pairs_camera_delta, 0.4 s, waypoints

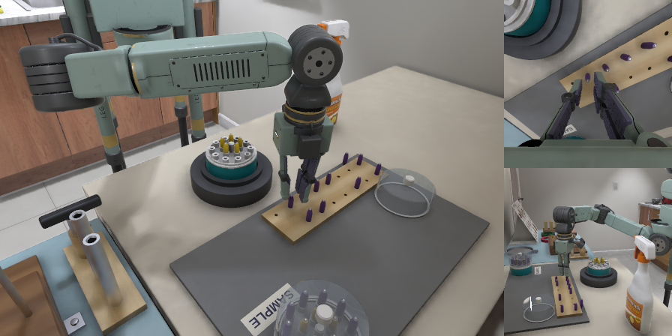R 78 38 601, -3 80 60, 98 -9 16, 20. Base. Camera 456, 2 -80 -60

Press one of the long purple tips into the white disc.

position x=-1 y=+7 z=+5 rotation rx=-0.2 ry=+0.1 rz=-0.1 | base forward=+0 left=+0 turn_left=+0.0
